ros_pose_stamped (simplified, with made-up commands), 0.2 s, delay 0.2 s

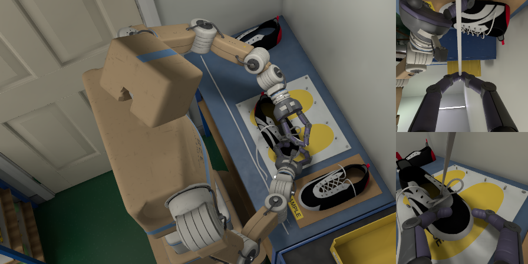R 434 -15 42, 58 68 -46, 71 -69 -13, 34, tips 0 -26 130, 0 25 131. L 428 -72 210, 7 -95 -30, 100 7 0, 0, tips 0 3 147, 0 -8 148. Base. Camera 51 -580 1660, 5 43 -90, 92 -37 -12
right_pose: {position: {x: 0.4338, y: -0.0147, z: 0.0417}, orientation: {x: -0.799, y: -0.302, z: -0.456, w: 0.252}}
right_gripper: {position: 0.0338}
right_thumb: {thumb_x: 0.0000, thumb_y: -0.0256, thumb_z: 0.1301}
right_index: {index_x: 0.0000, index_y: 0.0248, index_z: 0.1306}
left_pose: {position: {x: 0.4279, y: -0.0723, z: 0.2096}, orientation: {x: 0.548, y: 0.590, z: -0.404, w: 0.434}}
left_gripper: {position: 0.0000}
left_thumb: {thumb_x: 0.0000, thumb_y: 0.0029, thumb_z: 0.1466}
left_index: {index_x: 0.0000, index_y: -0.0083, index_z: 0.1476}
base: {forward: 0.0000, left: 0.0000, turn_left: 0.000}

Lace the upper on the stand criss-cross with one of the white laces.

right_pose: {position: {x: 0.4338, y: -0.0148, z: 0.0403}, orientation: {x: -0.798, y: -0.302, z: -0.456, w: 0.252}}
right_gripper: {position: 0.0344}
right_thumb: {thumb_x: 0.0000, thumb_y: -0.0262, thumb_z: 0.1299}
right_index: {index_x: 0.0000, index_y: 0.0249, index_z: 0.1305}
left_pose: {position: {x: 0.4312, y: -0.1094, z: 0.2537}, orientation: {x: 0.548, y: 0.589, z: -0.404, w: 0.435}}
left_thumb: {thumb_x: 0.0000, thumb_y: -0.0089, thumb_z: 0.1405}
left_index: {index_x: 0.0000, index_y: 0.0093, index_z: 0.1390}
base: {forward: 0.0001, left: 0.0000, turn_left: 0.000}
